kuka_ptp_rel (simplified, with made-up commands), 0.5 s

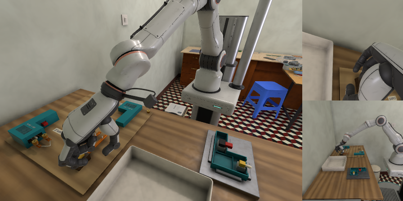R joints 7 33 86 -30 29 23, 795 -105 79, 1 -3 -100, 94 -35 2, 22, tips 24 37 154, 24 97 157, 9 62 105, -14 57 94, -30 56 84. Torso joints 479. Base. Camera 925 174 433, -71 -48 -51, -57 82 0

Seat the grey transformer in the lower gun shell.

PTP_REL {A1 8.28, A2 4.39, A3 -6.43, A4 37.12, A5 1.39, A6 -53.19}
GRIP(21.4)
